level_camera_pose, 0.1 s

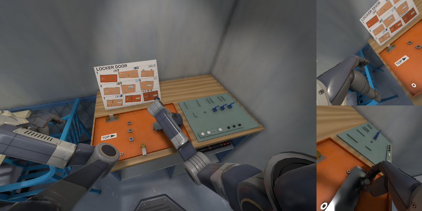R 97 634 426, 0 100 0, 97 0 26, 15, tips 15 31 124, 24 60 125, 6 60 124, -10 43 55, -22 42 51. L -424 444 260, 0 100 0, 19 0 -98, 96, tips 15 12 123, 21 -106 124, 4 -106 125, -13 -107 122, -28 -104 102. Base. Camera 666, 0 73 68, 100 0 0
R524659356500600500597500526015t500500500i500500500m500500500r500500500l500500500 L394611315500600500519500402096t500500500i500500500m500500500r500500500l500500500 B500500500

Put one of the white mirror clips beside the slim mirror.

R523656355500600500597500526021t500498500i500504500m500503500r500500501l501500500
